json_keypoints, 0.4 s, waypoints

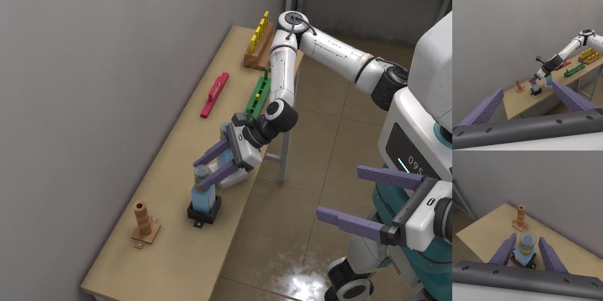R 547 -253 161, 75 -9 -65, -11 -99 0, 59. L 356 64 411, 52 -76 -39, -85 -52 -11, 128. Camera 701 483 1088, -19 -64 -75, -95 30 -1
{"right": {"points": [457.2, -242.3, 239.7, 551.9, -213.2, 161.2, 542.9, -291.9, 161.2]}, "left": {"points": [293.9, 155.7, 457.6, 293.2, 25.8, 402.6, 418.7, 102.4, 419.3]}}

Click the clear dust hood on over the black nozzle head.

{"right": {"points": [450.8, -240.9, 290.9, 545.5, -211.9, 212.5, 536.5, -290.5, 212.5]}, "left": {"points": [293.7, 155.6, 457.3, 293.2, 25.8, 402.3, 418.6, 102.7, 419.0]}}
